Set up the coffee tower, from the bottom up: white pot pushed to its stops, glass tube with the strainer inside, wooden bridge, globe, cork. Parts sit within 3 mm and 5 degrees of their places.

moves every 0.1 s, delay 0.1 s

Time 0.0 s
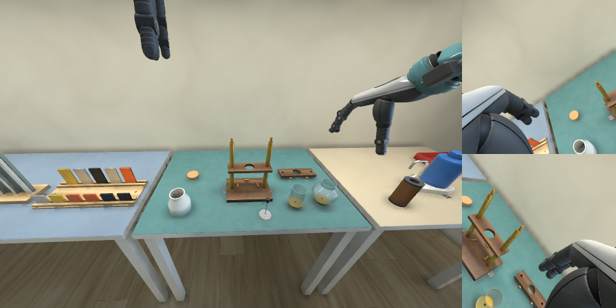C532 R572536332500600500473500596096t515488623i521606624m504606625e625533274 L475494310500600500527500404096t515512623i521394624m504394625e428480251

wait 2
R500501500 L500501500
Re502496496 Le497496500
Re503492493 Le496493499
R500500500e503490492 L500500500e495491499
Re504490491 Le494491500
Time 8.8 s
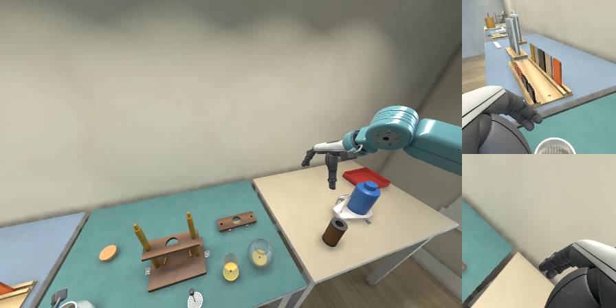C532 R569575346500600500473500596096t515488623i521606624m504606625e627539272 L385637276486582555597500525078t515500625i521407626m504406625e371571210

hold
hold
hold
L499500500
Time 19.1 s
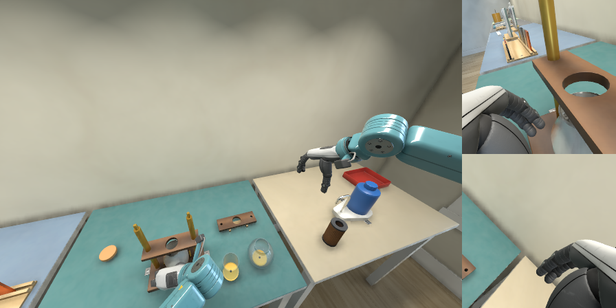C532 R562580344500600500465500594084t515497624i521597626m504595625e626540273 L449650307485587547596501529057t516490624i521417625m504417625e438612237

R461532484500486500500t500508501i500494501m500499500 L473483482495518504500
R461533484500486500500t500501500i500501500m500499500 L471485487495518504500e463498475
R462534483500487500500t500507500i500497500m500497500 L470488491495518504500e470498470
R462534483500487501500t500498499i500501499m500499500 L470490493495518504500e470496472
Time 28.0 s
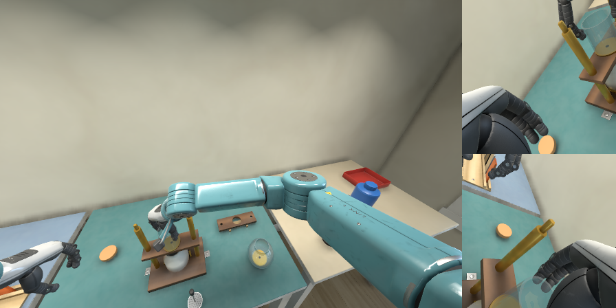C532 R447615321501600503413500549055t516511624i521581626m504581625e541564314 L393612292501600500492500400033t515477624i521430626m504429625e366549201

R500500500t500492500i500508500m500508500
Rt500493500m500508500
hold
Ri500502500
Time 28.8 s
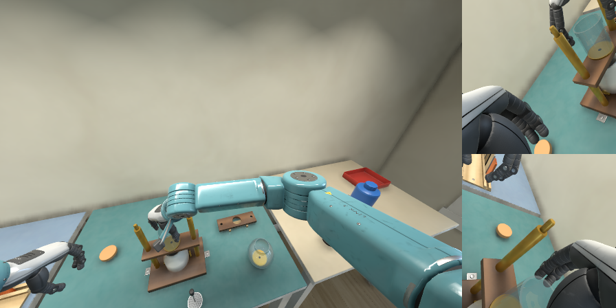C532 R447615321501600503413500549071t516503624i521590626m504590625e541564314 L397613292500600500487500401028t515474624i521433625m504430625e366551201

R500494500 L549516501500514500500
R500483500 L552516501500514500500
R502468500500503500500t500497500i500504500m500504500 L553515501500515500500
R507456501500508500500 L554514502500515500500e512533526
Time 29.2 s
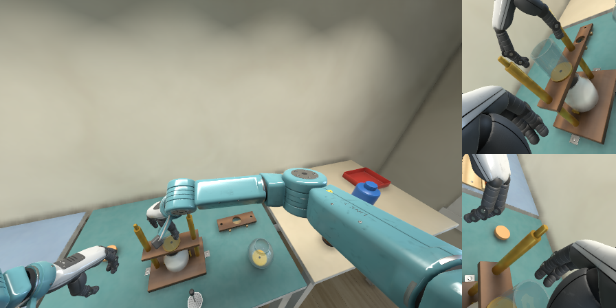C532 R447610321501600503413500550072t516503624i521590626m504590625e541563314 L417620292500600500468500405031t515476624i521431625m504430625e368563208

R518455505500512501500 L554514502500514500500
R533464510500513501500e526480509 L554513502500514500500
R545481515499513500500 L554513501500514500500
R549499519499513500500 L554514501500513500500
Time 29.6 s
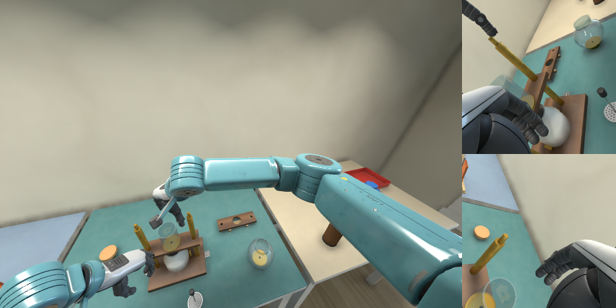C532 R457594324500600503423498563078t516501624i521593626m504593625e546554317 L440625293500600500449500414031t515476624i521431625m504430625e375577219

R548516522499513500500 L552515500500512500500
R545527523500512500500 L550518500500512500500
R540534523500512500500 L544518499500511500500
R536538523500512500500e529515492 L534517499500509500500
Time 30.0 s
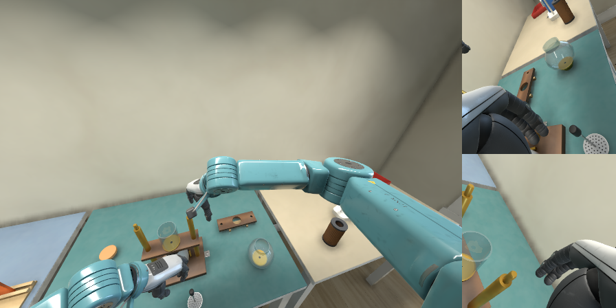C532 R476601333500600502435499576078t516501624i521593626m504593625e564557317 L461632293499600500434500424031t515476624i521431625m504430625e386590231

R532541524499512500500e524515491 L520511499500505500500
R529544525499511500500e518517490 L509505499
R526546524500511500500e513519490
R524547524500511500500e508519491
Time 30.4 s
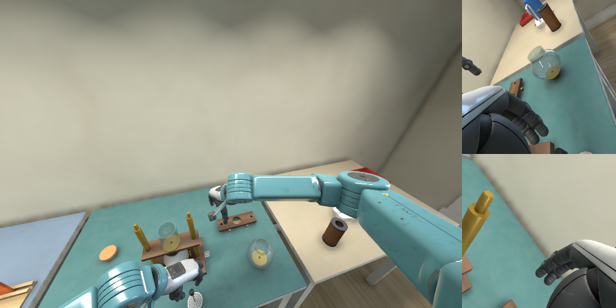C532 R488616342500600501447500585078t516501624i521593626m504594625e574564313 L469636292499600500430499429031t515476624i521431625m504430625e393594235

R521547525500510500500e504519491
R519547526500510500500e499519492
R518547526500510500500e495519493
R518547526501509500500e492518493
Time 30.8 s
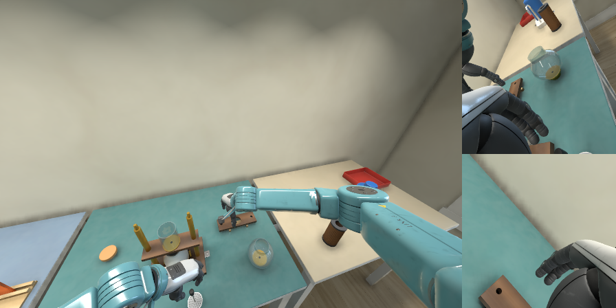C532 R498638354500600500462500593078t516501624i521593626m504594625e576572310 L469636292499600500430500429031t515476624i521431625m504430625e393594235

R517540524501508500500
R516530519500506501500
R511518513500504501500
R505508506
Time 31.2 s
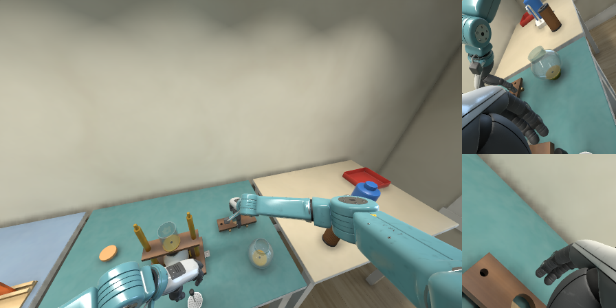C532 R505653363500600500472500596078t516501624i521593626m504594625e573578307 L469636292499600500430500429031t515476624i521431625m504430625e393595234

hold
hold
R500499500
R500501500t500503500i500499500m500497500 L500502500t500498500i500503500m500502500
R499507501t500505500i500496500m500495500 L500509501t500496500i500504500m500504500
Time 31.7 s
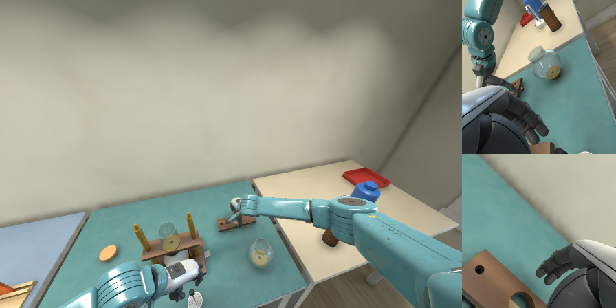C532 R505654363500600500473500596078t516501624i521593626m504594625e572579307 L469636292499600500430500429031t515476624i521431625m504430625e393595235

R499514501 L500517501500500499500t500500501i500501500m500500501
R499517501i500496500 L500520500t500495499i500503499m500501499
R500516500501501499500t500504500i500499500 L500518499t500499500i500502500m500502500
R500510500t499502500i500499500m500498500 L500511500t500496500i500504500m500505500
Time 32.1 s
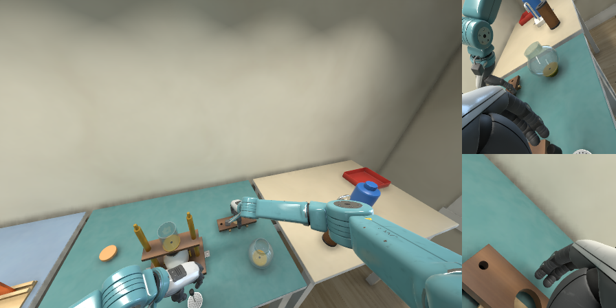C532 R505658364500600500473500596070t516505624i521590626m504589625e570581306 L469641293500600500430500429027t515474624i521433625m504432625e393596233

R500505500500500500500t499507500i500494500m500492500
Rt500509500i500489500m500489500 L500501500t500497500i500504500m500505500
Rt500504500i500490500m500495500 Lt500496500i500504500m500505500
Rt500499500i500496500 Lt500496500i500504500m500505500
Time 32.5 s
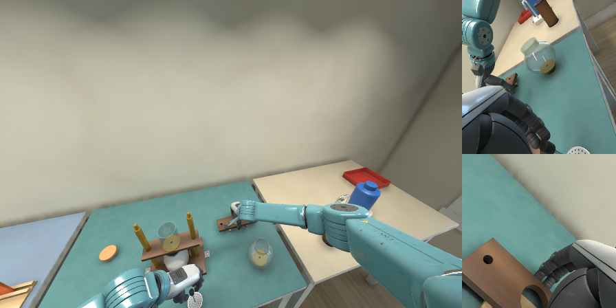C532 R505662364500600500473500596057t515511624i521583626m504582625e569583305 L469645293500600500430500429018t515470624i521438625m504437625e394597232

Rt500504500m500498500 Lt500496500i500505500m500505500
Rt501513499i500495499m500496499 Lt500496500
Rt501520498i500491499m501494499 Lt500499500i500501500m500501500
Ri500490499m501493499 Lt501493498i500504498m500501499
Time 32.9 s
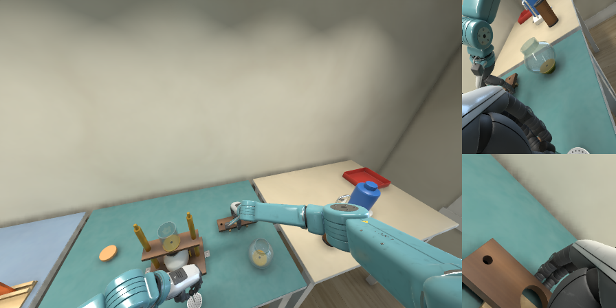C532 R505662364500600500473500596055t515511625i521581626m504581626e569583306 L469645293500600500430500429010t515467625i521442626m504443625e394597232

Rt501520497i499488498m500491498 Lt501486495i499509496m500503498
Rt501519497 Lt502483493i499511495m500504497
Lt502485494
Lt503485495i499513495m500503499
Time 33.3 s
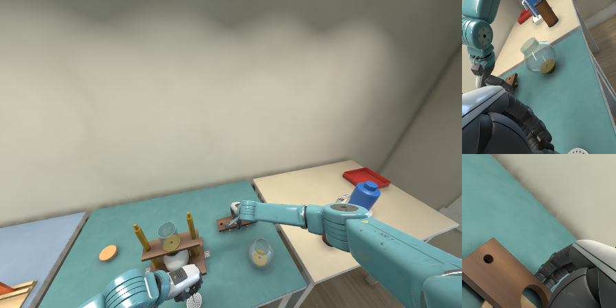C532 R505662364500600500473500596053t515513624i521580625m504580625e569583305 L469645293500600500430500429005t514464623i521442625m504445624e394597232

L500498500i499514495
L500488500t503491498i499510497m500501501
L499476501
L496462506
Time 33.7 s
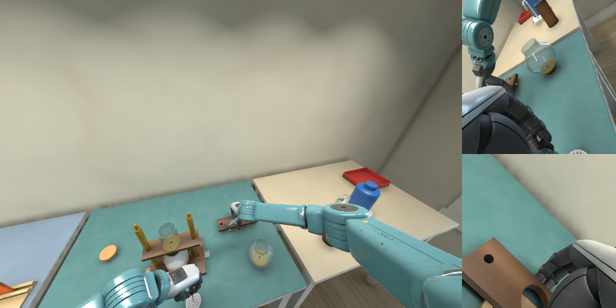C532 R505662364500600500473500596053t515512624i521580625m503580625e569583305 L469643293500600500430500429005t514463623i521442625m504446624e393596232

L492452510t503490497
L490447512
L489446512
L490445512e490474524
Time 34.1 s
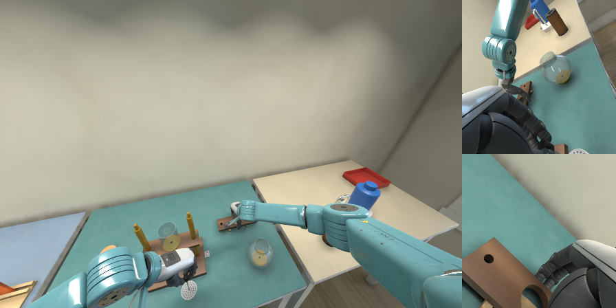C532 R505662364500600500473500596053t515512624i521580625m503580625e569583305 L466625296500600500430500429005t515464624i521441625m504446624e390590239

L490445511
L489445512
L489446514
L486450520
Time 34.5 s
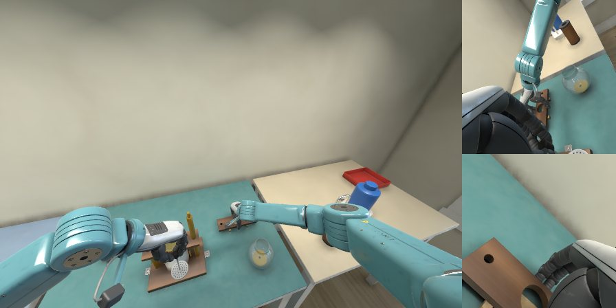C532 R505661364500600500473500596053t515512624i521580625m503580625e569583305 L462602301500600500430500429005t515464624i521441625m504446624e387579248

L481457527
L476472534
L474486538t503489496i500511496m500501499
Rt500520497i500489499m501492499 L478497533t503487496i499512496
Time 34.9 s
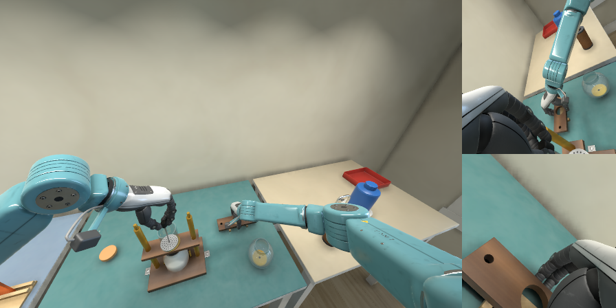C532 R505661364500600500473500596053t515512624i521580625m503580625e569583306 L454584311500600500430500429005t515464624i521441625m504446624e386569255

L484502524t504486495i499513495m500502499
L491503513t504485495i499514495
Lt504484495i499515495m501503499
Li499515494
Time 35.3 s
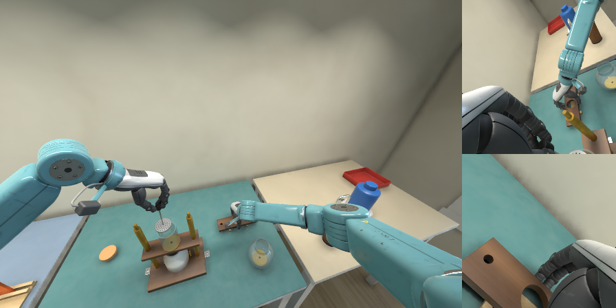C532 R505661364500600500473500596053t515513624i521580625m504581625e569583305 L447584322500600500430500429004t515464624i521442626m504447624e387567257

hold
Lt503487496i499512496m500501500
L500501500t503491497i499509497m500499500
L500504499500500499500
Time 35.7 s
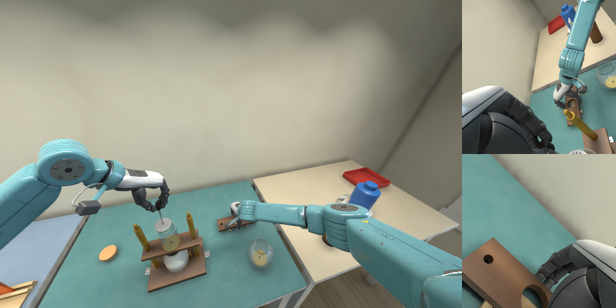C532 R505661364500600500473500596053t515513624i521580625m504581625e569583306 L447584322500600500430500429004t515464624i521442626m505447624e387568257

L500506499t503492498i499509497
L500507499500500498500t503493498i499510497
L500507500501500498500t503492497i499511496m500501500
L500506500501500498500t502491497i499510496
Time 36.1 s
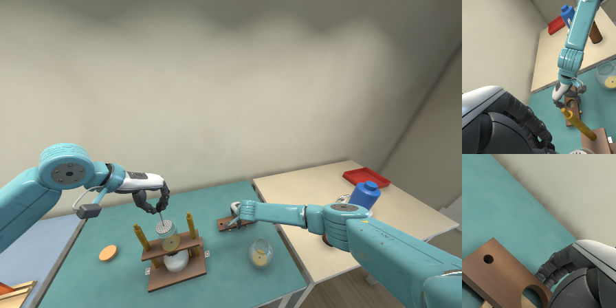C532 R505661364500600500473500596053t515513624i521580625m504581625e569583306 L447586322501600500430501429005t516464624i521441626m505446624e387569256

L500505500501500498500
L500505499500500498500t502489497
L500506499t503488496i499510496
L500506500i499511496
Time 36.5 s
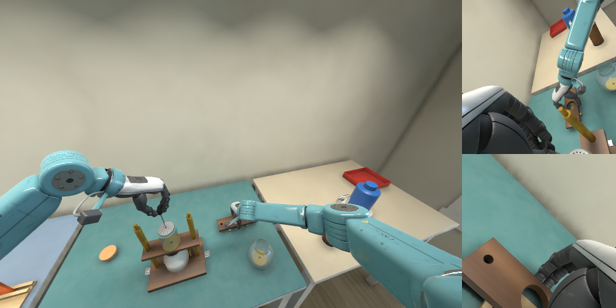C532 R505661364500600500473500596053t515513624i521580625m504581625e569583306 L447589321505600501430504429005t515465624i521442626m504447624e386571254

L500511500
L500518500
L500527499t503487496i500512496
L500528500t502488497i500511496
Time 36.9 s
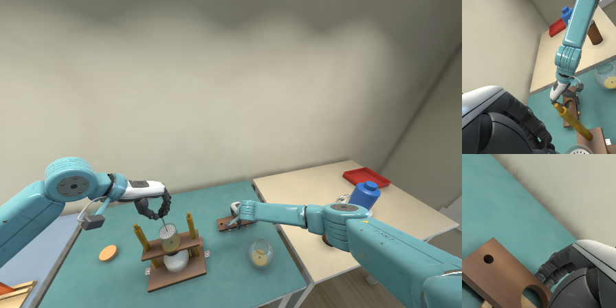C532 R505661364500600500473500596053t515513624i521580625m504581625e569583306 L447593321505600501430504429005t516464624i521442626m504447624e386573253

L500528500
L500526500
L500520500t502489496
L500514500t503490497i498510497
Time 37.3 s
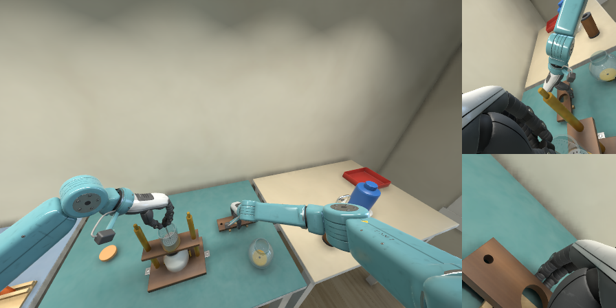C532 R505661364500600500473500596053t515513624i521580625m504581625e569583306 L447605322505600501430504429005t515464624i522442626m504446624e387578249

L500508500t503491497i499509497
Li499510496
Lt502492497i499510496
hold
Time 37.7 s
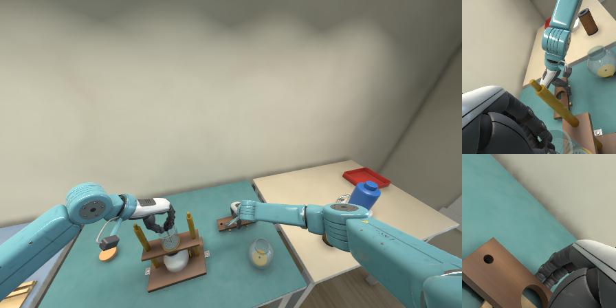C532 R505661364500600500473500596053t515513624i521580625m504581625e569583306 L447609322505600501430504429005t516464624i522442626m504447624e387580248

Lt502490497
Lt502491498i499508498
Lt501497499i500503499
Lt500501500i501500500m500499500
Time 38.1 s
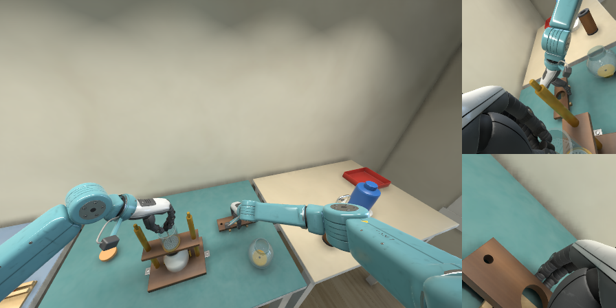C532 R505661364500600500473500596053t515513624i521580625m504581625e569583306 L447609322505600501430504429005t516465624i521442626m504447624e387580248

Lt500502500i500499500m500498500
Lt500502500i500498500m500497500
Lt500502500i500498500m500497500
Lt500505500i500494500m500492501
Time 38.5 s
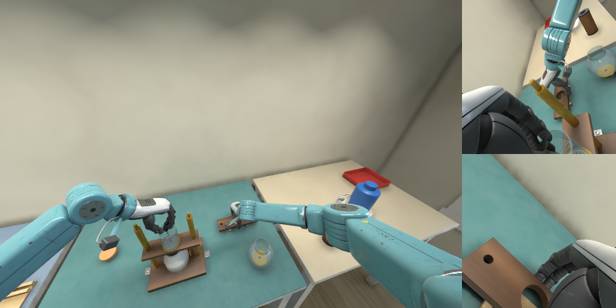C532 R505661364500600500473500596053t515513624i521580625m504581625e569583306 L447609322505600501430504429010t516467624i521440626m504445624e387580248

Lt500506500i500493500m500490501
Lm500491501
Rt502519497i500488499m500491498
hold
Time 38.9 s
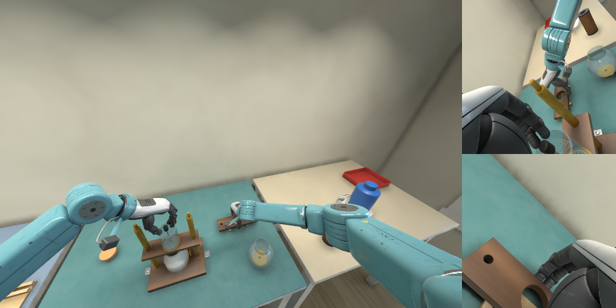C532 R505661364500600500473500596053t515513624i521580625m504581625e569583306 L447609322505600501430504429023t515473624i522434626m504435625e387580248

Lm500499500
R500498500
R499489500
R496478499e506489506 L500498500
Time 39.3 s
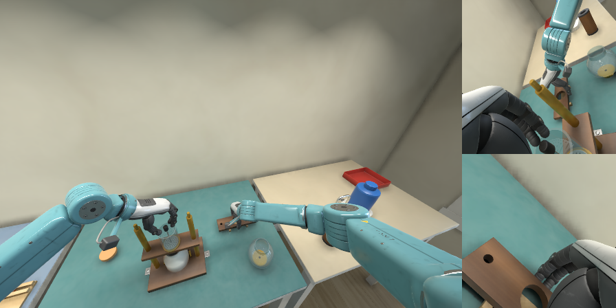C532 R505661364500600500473500596053t516513624i521580626m504580625e569583306 L447609321505600501430504429026t515473624i522433626m504433625e387580248

R488466497e503484509 L499489500
R479458495 L498479501500499500500t500502500i500498499m500498500
R473454493 L492470507500495500500t500508500i500492499m500492500
R470454492 L484468514500491500500t500513500i500487500m500487500
